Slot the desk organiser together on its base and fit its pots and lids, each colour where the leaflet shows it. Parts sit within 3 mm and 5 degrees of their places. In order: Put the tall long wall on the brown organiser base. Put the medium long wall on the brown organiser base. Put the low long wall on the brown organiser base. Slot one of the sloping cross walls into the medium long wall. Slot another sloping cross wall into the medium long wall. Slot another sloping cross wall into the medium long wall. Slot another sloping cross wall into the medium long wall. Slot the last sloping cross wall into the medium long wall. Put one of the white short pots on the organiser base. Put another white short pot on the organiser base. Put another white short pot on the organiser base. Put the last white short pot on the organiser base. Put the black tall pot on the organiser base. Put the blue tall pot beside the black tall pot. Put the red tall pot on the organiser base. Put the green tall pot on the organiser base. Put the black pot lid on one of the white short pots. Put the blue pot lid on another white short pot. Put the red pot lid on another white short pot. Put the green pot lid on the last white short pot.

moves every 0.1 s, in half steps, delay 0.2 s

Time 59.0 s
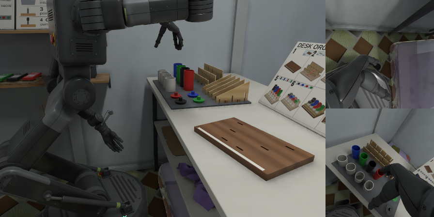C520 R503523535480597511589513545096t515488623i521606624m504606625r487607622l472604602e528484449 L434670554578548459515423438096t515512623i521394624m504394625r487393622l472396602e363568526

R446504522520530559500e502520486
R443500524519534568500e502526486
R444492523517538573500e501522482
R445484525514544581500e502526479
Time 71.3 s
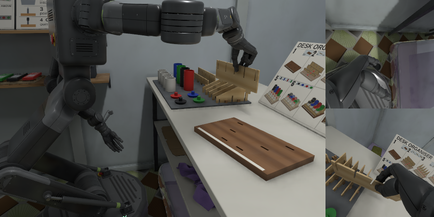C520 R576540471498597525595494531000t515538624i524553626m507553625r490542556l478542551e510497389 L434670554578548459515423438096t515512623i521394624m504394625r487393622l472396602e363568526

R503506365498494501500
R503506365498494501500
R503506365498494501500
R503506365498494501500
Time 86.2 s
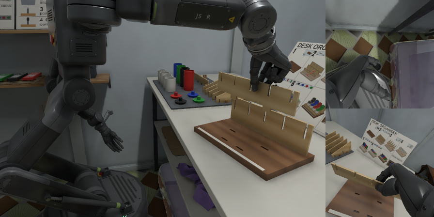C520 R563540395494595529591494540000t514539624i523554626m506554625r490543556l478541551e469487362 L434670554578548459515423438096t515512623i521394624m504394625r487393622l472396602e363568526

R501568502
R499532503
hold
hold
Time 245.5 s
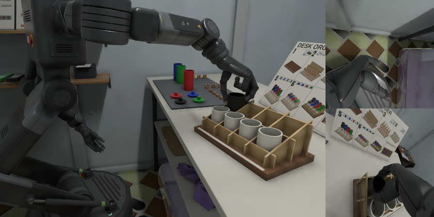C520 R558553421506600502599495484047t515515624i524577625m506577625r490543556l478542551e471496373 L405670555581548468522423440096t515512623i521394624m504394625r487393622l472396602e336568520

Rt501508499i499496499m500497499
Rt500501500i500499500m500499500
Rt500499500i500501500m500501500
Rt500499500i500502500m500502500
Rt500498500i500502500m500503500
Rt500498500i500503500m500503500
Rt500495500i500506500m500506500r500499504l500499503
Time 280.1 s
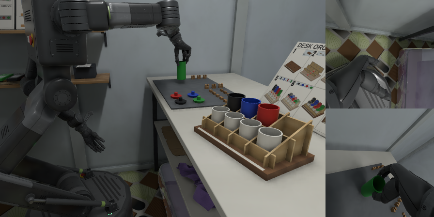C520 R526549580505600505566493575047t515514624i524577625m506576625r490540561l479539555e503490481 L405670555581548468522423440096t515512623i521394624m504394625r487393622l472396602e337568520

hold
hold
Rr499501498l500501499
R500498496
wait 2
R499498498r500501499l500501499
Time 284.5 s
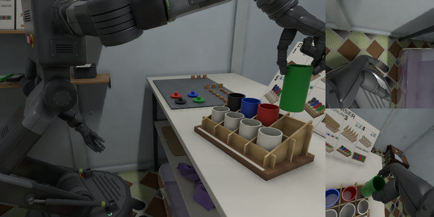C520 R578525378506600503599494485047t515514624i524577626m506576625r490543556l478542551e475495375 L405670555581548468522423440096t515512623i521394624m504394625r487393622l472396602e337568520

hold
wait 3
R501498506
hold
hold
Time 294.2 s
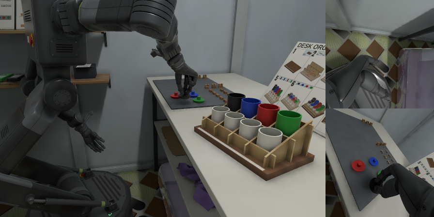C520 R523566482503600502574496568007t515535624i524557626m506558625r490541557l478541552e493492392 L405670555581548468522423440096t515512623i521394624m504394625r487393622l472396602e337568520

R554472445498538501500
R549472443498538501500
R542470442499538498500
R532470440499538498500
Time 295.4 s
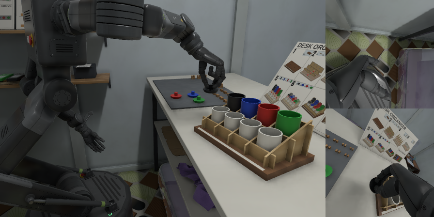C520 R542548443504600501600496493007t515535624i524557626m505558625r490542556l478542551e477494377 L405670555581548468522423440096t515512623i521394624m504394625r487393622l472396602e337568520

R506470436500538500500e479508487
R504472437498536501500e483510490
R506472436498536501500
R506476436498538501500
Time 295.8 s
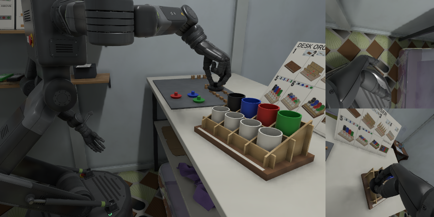C520 R543543429503600500594497467007t515535624i524557626m505558625r490542556l478542551e472497374 L405670555581548468522423440096t515512623i521394624m504394625r487393622l472396602e337568520

R505488438498536501500
R504518459498524501500
R503544481497512499500
R501538497
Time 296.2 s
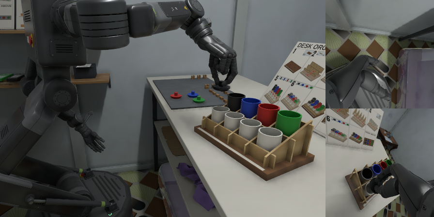C520 R544540416503600498583497444007t515535624i524557626m505558625r490542556l478542551e469498372 L405670555581548468522423440096t515512623i521394624m504394625r487393622l472396602e337568520

R501514502
R500498504500500500500
hold
hold
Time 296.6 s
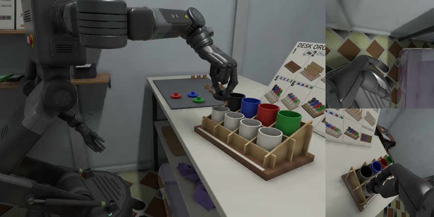C520 R544546415503600497581496442007t515535624i524557626m505558625r490542556l478542551e469498372 L405670555581548468522423440096t515512623i521394624m504394625r487393622l472396602e337568520

R501514502
R501528502
R500534500
R501528502
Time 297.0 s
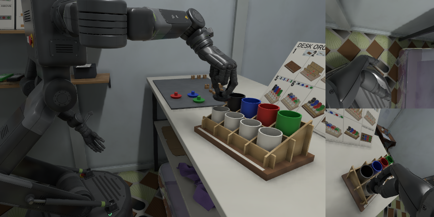C520 R544548415503600498581496442007t515535624i524557626m505558625r490542556l478542551e469498372 L405670555581548468522423440096t515512623i521394624m504394625r487393622l472396602e337568520

R501522502
R499518503
R499516503
R501514502
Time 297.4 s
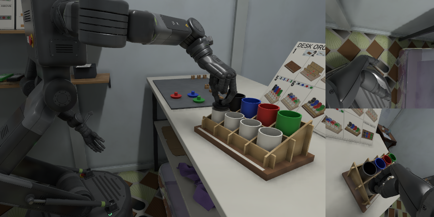C520 R544553414503600498581496442007t515535624i524557626m505558625r490542556l478542551e469497372 L405670555581548468522423440096t515512623i521394624m504394625r487393622l472396602e337568520

hold
hold
hold
Rt500506498i499496499m500497499
Rt499500500i500499500m500499500
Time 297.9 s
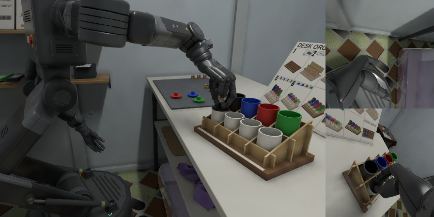C520 R544556414503600498581496442008t515534624i524557626m505558625r490542556l478542551e470497372 L405670555581548468522423440096t515512623i521394624m504394625r487393622l472396602e337568520

Rt500499500i500501500m500501500
Rt500499500i500502500m500502500
Rt500498500i500503500m500503500
Rt500497500i500503500m500503500
Rt500491500i500509499m500507500r500500503l501498502
Rt500490500r500499503l500499502
Rt500490500m501504500r500498507l500499504
Rt500493500l500499503
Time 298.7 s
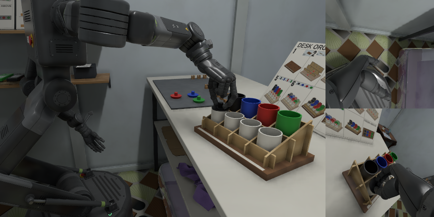C520 R544556414503600498581496442019t515530624i524564625m505565625r490542557l478541552e469497372 L405670555581548468522423440096t515512623i521394624m504394625r487393622l472396602e337568519

Rl501498505
R500498504t500500501m500501500r500500504l501498505
Rt500504500i500499500m500499500
R502496504t501510499i499497500m500497499r500501500l501500500
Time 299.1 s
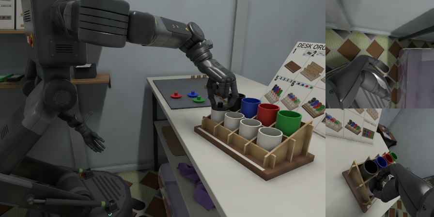C520 R544556414503600498581496442030t515522624i524568625m506567625r490540563l478539557e469497372 L405670555581548468522423440096t515512623i521394624m504394625r487393622l472396602e337568519

Rt501513497i499494499m500494498r500500497l501501497
R501496502t500500501i500501500m500502500r500500501l500500501
Rt499495501r500500502l500500502
Rl500500502
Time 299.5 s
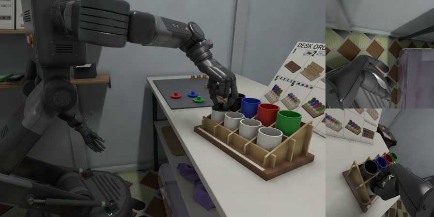C520 R544556414503600498581496442015t516533623i523564625m506563624r490540564l479539557e470497372 L405670555581548468522423440096t515512623i521394624m504394625r487393622l472396602e337568520

Rm500501501
R502492504
R502466504e493512499
R500442509500498500500e495512498
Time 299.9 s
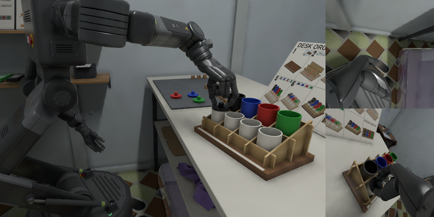C520 R544555414503600498581496442026t515526624i524568625m506568625r490540566l479539560e469497372 L405670555581548468522423440096t515512623i521394624m504394625r487393622l472396602e337568520

R496440535500486500500
R494460564500474500500
R494486584500466500500
R494510588500462500500
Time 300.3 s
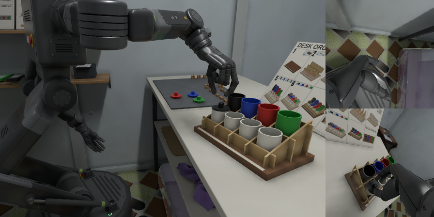C520 R543546418503600498585496447026t515526624i524568625m506567626r490540566l479539560e469498372 L405670555581548468522423440096t515512623i521394624m504394625r487393622l472396602e337568520

R493520591500460500500
R493522591500462500500
R493522591500462500500
R493522591500462500500
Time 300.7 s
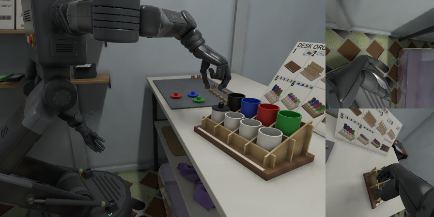C520 R542547436504600499596496471026t515526624i524568625m506567626r490540566l479539560e475495375 L405670555581548468522423440096t515512623i521394624m504394625r487393622l472396602e337568520

R492522589500462500500
R492522589501462502500
R494522588501460502500
R494520590502462499500
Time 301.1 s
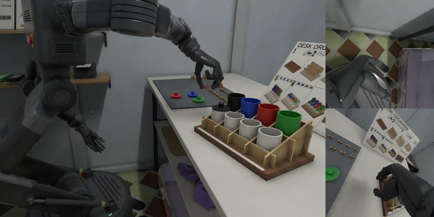C520 R540552455504600499600496498026t515526624i524568625m506567626r490540566l479539560e484492382 L405670555581548468522423440096t515512623i521394624m504394625r487393622l472396602e337568520

R493520591502462499500
R493522591500462500500e544484548
R493522591500460500500
R493520591502462499500
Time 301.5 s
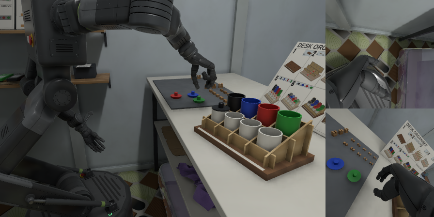C520 R539557473503600501597497525026t515526624i524568625m506567626r490540566l479539560e493491391 L405670555581548468522423440096t515512623i521394624m504394625r487393622l472396602e337568520

R492522589502462499500
R492522589500462500500
R493522591500462500500
R492522589500462500500
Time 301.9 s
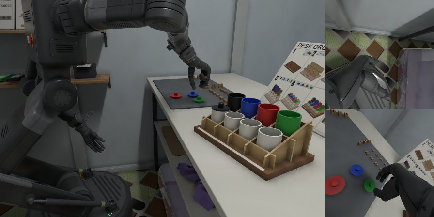C520 R537562491503600502586496551026t515526624i524568625m506567626r490540566l479539560e501489402 L405670555581548468522423440096t515512623i521394624m504394625r487393622l472396602e337568519

R493520582502464499500e526496563
R494516570502470499500
R497508543502482499500
R498502516
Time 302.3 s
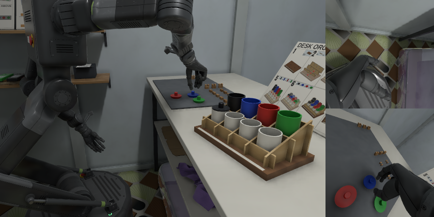C520 R536567508503600502570497571026t515526624i524568625m506567626r490540566l479539560e507489416 L406670555581548468522423440096t515512623i521394624m504394625r487393622l472396602e337568519

hold
hold
hold
hold
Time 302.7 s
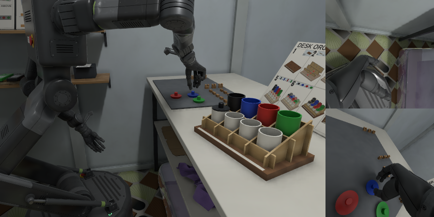C520 R535567512503600503566496575026t515526624i524568625m506567626r490540566l479539560e509488421 L405670555581548468522423440096t515512623i521394624m504394625r487393622l472396602e336568519

R500500500
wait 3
R498510501498500501500
R498522501
R499528503
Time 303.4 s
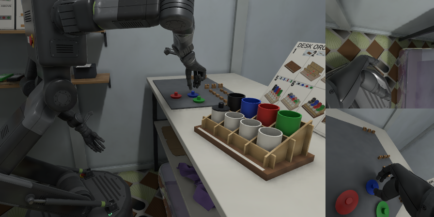C520 R535567512503600503566496575026t515526624i524568625m506567626r490540566l479539560e509488420 L405670555581548468522423440096t515512623i521394624m504394625r487393622l472396602e336568519

R501526502t500502500i500498500m500497499
R499518503t500504500i500496500m500494499
R499510503t500504500m500495500
Rt500504500i500496500m500496500
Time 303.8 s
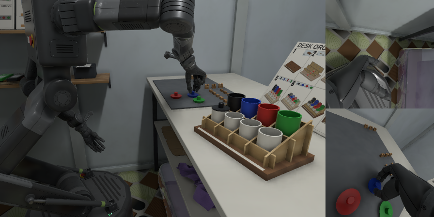C520 R535573512502600502566497575025t515526624i524567625m506567625r490540566l479539560e509491422 L405670555581548468522423440096t515512623i521394624m504394625r487393622l472396602e336568519

R500500500t500503500i500496500m500496500
Rt500503500i500496500m500495500
Rt500503500i500496500m500496500
Rt500504500i500496500m500501500
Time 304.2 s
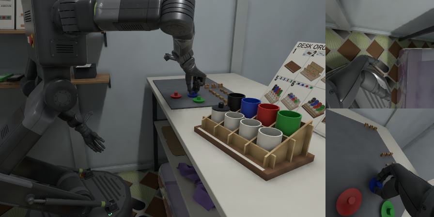C520 R535574512502600502566497575015t515531624i524562625m506561625r490540566l479539560e509492422 L405670555581548468522423440096t515512623i521394624m504394625r487393622l472396602e336568519

Rt500499500i500496500m500501500
Ri500495500
Rt500504499i500499499m500497499
Rt501510497i499498498m500495498r500500497l500500498
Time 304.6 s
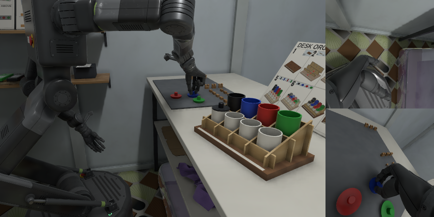C520 R535574511502600502566497575011t515533624i524558626m506560625r490540566l479539560e509492422 L405670555581548468522423440096t515512623i521394624m504394625r487393622l472396602e336568519

R501496502t501508498i499500499m500497499l501500497
R501478502i499498499r500500497
R499460503t500507498i499497499m500496498r500500497l501501497
R499466503t500508498i499496499
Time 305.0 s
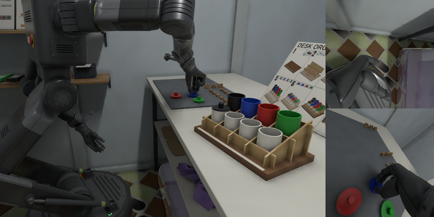C520 R535574511502600502566497575009t515534624i524558625m507558625r490540564l479539558e509492422 L405670555581548468522423440096t515512623i521394624m504394625r487393622l472396602e336568519

Rr500500497l500500498
Rm499496499r500501497l500500498
Rl500500498
Rr500501497l500501498
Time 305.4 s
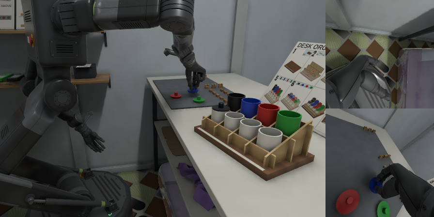C520 R535568512502600502566497575009t515534624i523558625m507558625r490540561l479540555e509489420 L405670555581548468522423440096t515512623i521394624m504394625r487393622l472396602e336568519

R501482497
R501454488500504500500e493474484
R504438465500514500500r500501498l500501499
R507444433500526500500
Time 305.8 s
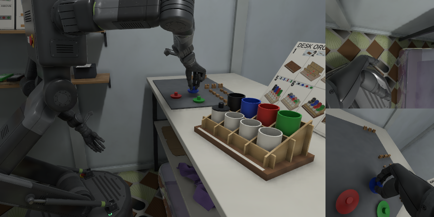C520 R535568511502600502566497575008t515534624i523558625m506558625r490541558l478541552e509489420 L405670555581548468522423440096t515512623i521394624m504394625r487393622l472396602e336568519

R511462407500536500500
R513470398500540500500t500510497i500495498m500495497r500501499
R515476397500540500500t500511497i499494498
R515478397498540501500m500494497
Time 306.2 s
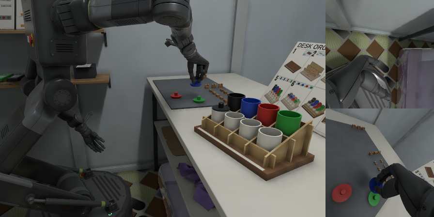C520 R537557499503600502577496563008t515534624i523558625m506558625r490542556l478542551e504486408 L405670555581548468522423440096t515512623i521394624m504394625r487393622l472396602e337568520

R513478398498540501500m500495498
R514476399498540501500t501511496
R514478399498540501500
R516478399498540501500
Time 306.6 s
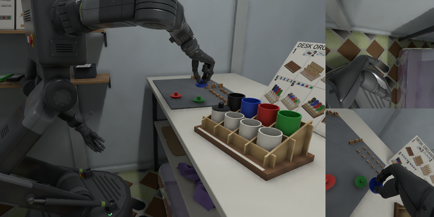C520 R540552477503600502592496539008t515535624i523558625m506558625r490543556l478542551e494489392 L405670555581548468522423440096t515512623i521394624m504394625r487393622l472396602e337568520

R514478399498538501500
R516476399500540500500
R514478399500540500500e449522464
R514478399498540501500e451526469
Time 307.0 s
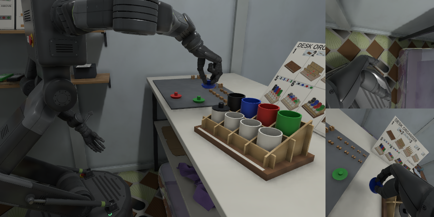C520 R543548456503600501599497511008t515535624i523558625m506558625r490543556l478542551e483492381 L405670555581548468522423440096t515512623i521394624m504394625r487393622l472396602e337568520

R515478401498540501500e457526473
R516476399498540501500
R515478397498540501500
R516478399498540501500
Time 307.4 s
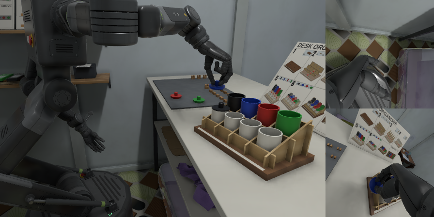C520 R546543434503600500598497483008t515535624i523558625m506558625r490543556l478542551e473497374 L405670555581548468522423440096t515512623i521394624m504394625r487393622l472396602e337568520

R516480399497540499500
R514484399497540499500e479516492
R512504418498532501500
R507538451500520500500
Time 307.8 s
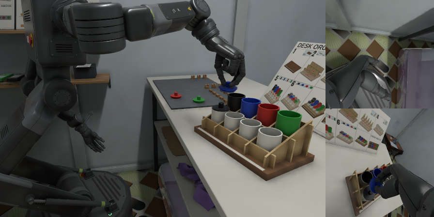C520 R549539413503600499590497456008t515535624i523558625m506558625r490543556l478542551e467500371 L405670555581548468522423440096t515512623i521394624m504394625r487393622l472396602e337568520

R504548480
R502528495
hold
R500498504
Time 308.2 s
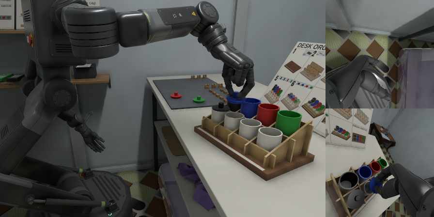C520 R550545400503600499581497442008t515535624i523558625m506558625r490543556l478542551e464502370 L405670555581548468522423440096t515512623i521394624m504394625r487393622l472396602e337568520

hold
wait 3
R502496505
hold
R500498504
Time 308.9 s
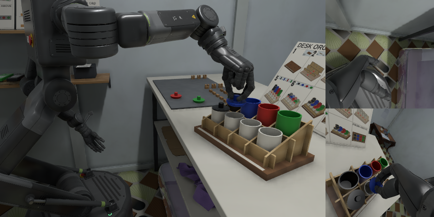C520 R550546400503600498581497442008t515535624i523558625m506558625r490543556l478542551e464502370 L405670555581548468522423440096t515512623i521394624m504394625r487393622l472396602e337568520

hold
hold
R499512503
R499528503500502500500
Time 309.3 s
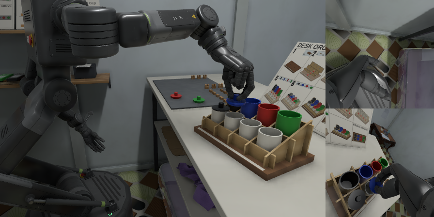C520 R550546401503600498582497442008t515535624i523558625m506558625r490543556l478542551e464501370 L405670555581548468522423440096t515512623i521394624m504394625r487393622l472396602e337568520

R499534503
R501530502
R499524503
R499518503
